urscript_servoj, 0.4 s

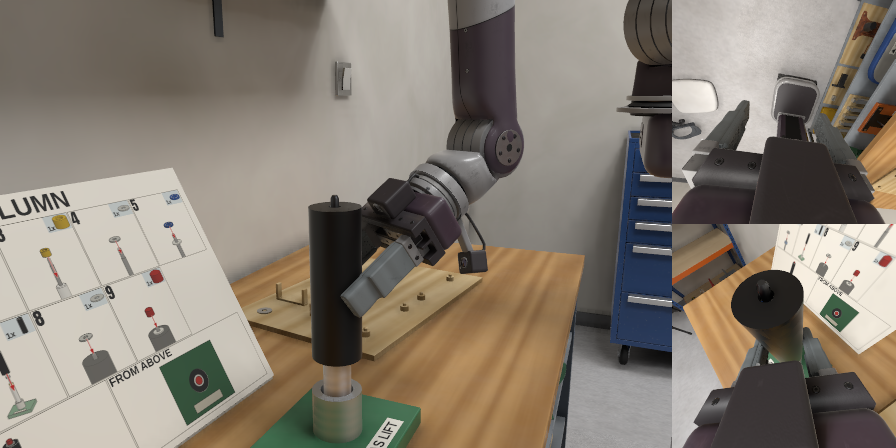R joints 45 34 43 108 -11 -59 -1, 402 -479 171, 68 -45 -57, -55 -84 0, 49. L joints -6 14 29 111 0 26 6, 382 157 231, 0 0 -100, 0 -100 0, 94. Torso joints 815. Base. Camera 879 -250 356, -88 -43 -22, -44 90 -2
servoj([0.7886, 0.5965, 0.7429, 1.8783, -0.1956, -1.0379, -0.0234]) # right
rq_move(121) # right
servoj([-0.0962, 0.2490, 0.5073, 1.9341, -0.0015, 0.4517, 0.0975]) # left
rq_move(0) # left
set_torso([0.815])
set_base([0.000, 0.000, 0.0000])

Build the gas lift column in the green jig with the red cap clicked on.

rq_move(32) # right
servoj([-0.0964, 0.2498, 0.5069, 1.9331, -0.0018, 0.4526, 0.0979]) # left
set_base([0.000, 0.000, -0.0003])
